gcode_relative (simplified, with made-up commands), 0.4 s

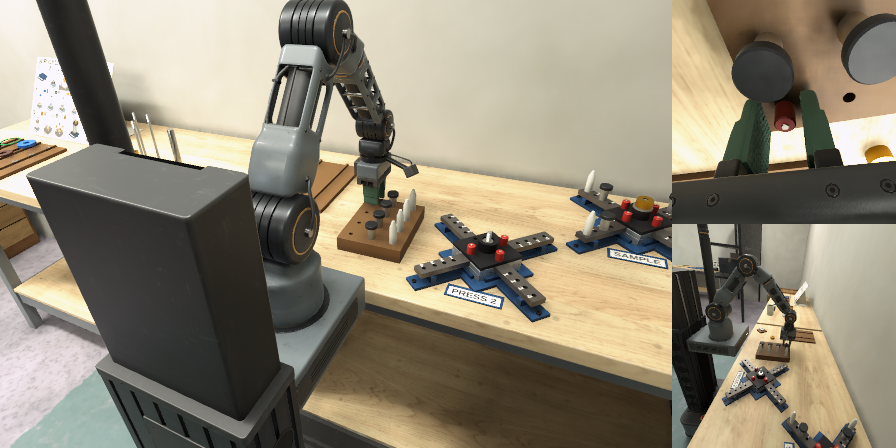R 480 0 913, -1 0 -100, -100 -1 1, 28. Base. Camera -430 -374 1465, 74 40 -54, 45 -89 -5

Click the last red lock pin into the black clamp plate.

G91 G1 X0.2 Y-0.3 Z-2.4 A0.0 B0.0 C0.0 S8.6
